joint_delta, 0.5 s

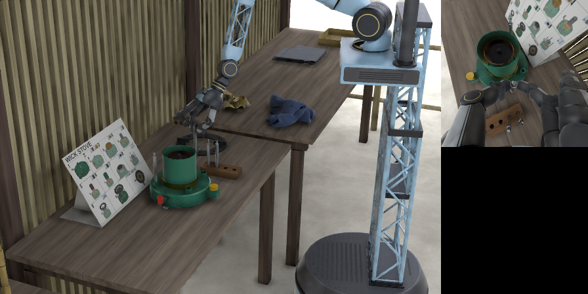R joints 17 62 27 112 -26 -16 59, 746 183 244, 42 45 -79, 75 -66 2, 7, tips 0 -18 175, 30 102 174, 0 13 177, -30 96 176. Torso joints 811. Base. Camera 247 2767 1420, 14 -89 -43, -99 -15 0

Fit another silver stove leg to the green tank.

R584655685296372764350493t500521490i500506495m500467482r500500500 T501 B500500500
